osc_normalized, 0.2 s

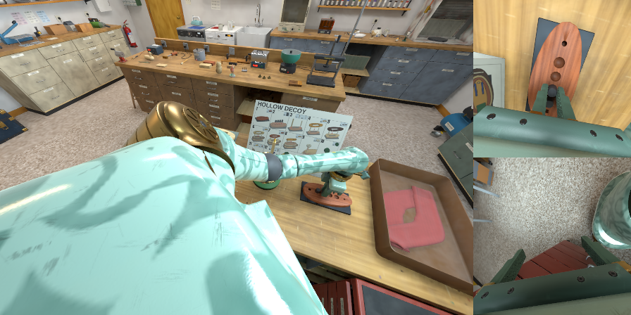R 16 -340 734, -37 -26 -89, 9 94 -31, 110. L 531 254 887, 0 0 -100, -65 -76 0, 18. Base. Head 69 48. Camera 61 73 1484, 24 62 -75, 93 -36 0

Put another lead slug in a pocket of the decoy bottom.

[0.000, 0.000, 0.000, 0.000, 0.000, 0.000, -1.00, 0.001, -0.002, -0.001, 0.000, 0.000, 0.000, 0.99, 0.000, 0.000, 0.000, 0.000, 0.000]
